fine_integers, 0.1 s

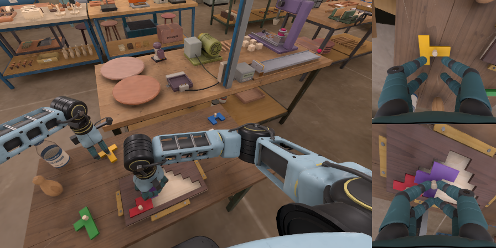R 349 0 58, -1 -1 -100, 37 -93 1, 6, tips 19 -11 130, 19 11 130, -19 5 128, -19 -5 128. L 565 159 63, 0 0 -100, -94 -34 0, 26, tips 19 21 131, 19 -21 131, -19 -21 131, -19 21 131. Base. Camera 127 -27 605, 61 -24 -75, -37 -93 0
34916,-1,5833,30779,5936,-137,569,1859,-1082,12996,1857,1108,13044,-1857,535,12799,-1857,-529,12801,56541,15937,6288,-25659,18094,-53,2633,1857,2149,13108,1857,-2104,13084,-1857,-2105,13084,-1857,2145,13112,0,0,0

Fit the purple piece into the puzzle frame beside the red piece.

35038,132,4987,30839,5949,-56,0,1859,348,12312,1857,-1245,11822,-1857,-1131,11858,-1857,1137,11858,56550,15904,6283,-25649,18089,-40,2637,1857,2136,13139,1857,-2121,13156,-1857,-2122,13156,-1857,2196,13149,3,2,2
